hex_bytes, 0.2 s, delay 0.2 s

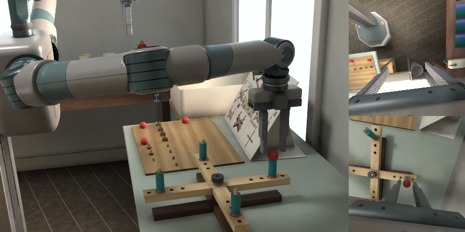R 244 511 1117, 0 100 0, 98 0 19, 41. L -219 328 2029, 0 100 0, -19 0 98, 128. Base. Camera 673, -1 34 94, 100 4 0

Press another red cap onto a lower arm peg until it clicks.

9E96CC833800800800AD9800800800800800800000800800800
